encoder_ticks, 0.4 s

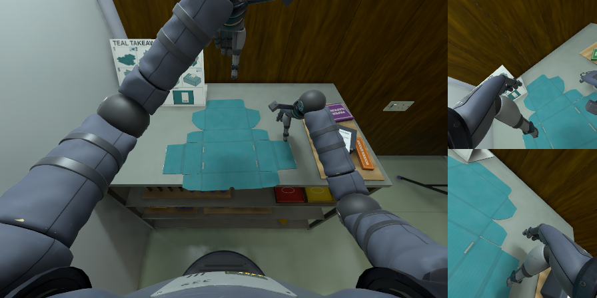R joints 33 20 -18 88 19 -83 16, 625 -237 889, -9 0 -100, 100 0 -9, 96, tips 15 -12 123, 21 106 124, 4 106 125, -13 107 122, -28 104 102. L joints 77 -1 -45 81 28 -110 48, 610 -27 1173, 0 0 -100, -100 0 0, 96, tips 15 12 123, 21 -106 124, 4 -106 125, -13 -107 122, -28 -104 102. Torso joints 736. Base. Head 0 54. Camera 123 0 1437, 59 0 -81, 0 -100 0
2427,2273,1843,3044,2268,1104,2232,96,15,-12,123,21,106,124,4,106,125,-13,107,122,-28,104,102,2920,2032,1540,2968,2362,797,2593,96,15,12,123,21,-106,124,4,-106,125,-13,-107,122,-28,-104,102,736,0,0,2048,2048,2663

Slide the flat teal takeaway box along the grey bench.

2427,2273,1842,3043,2267,1106,2233,96,15,-12,123,21,106,124,4,106,125,-13,107,122,-28,104,102,2890,2039,1560,2977,2348,811,2575,96,15,12,123,21,-106,124,4,-106,125,-13,-107,122,-28,-104,102,736,0,0,2048,2048,2663
